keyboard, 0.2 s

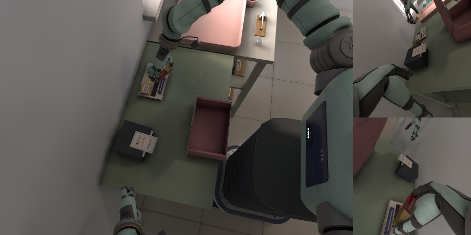R -59 671 435, 2 100 9, -67 8 -74, 70, tips 13 -2 105, 18 80 106, 3 81 105. L -134 686 -18, 0 100 0, 38 0 -92, 81, tips 13 10 103, 18 -89 104, 3 -90 105. Base. Camera 819, -1 93 36, 100 2 0

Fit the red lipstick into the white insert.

R> a23 f31 k2 q13 x15
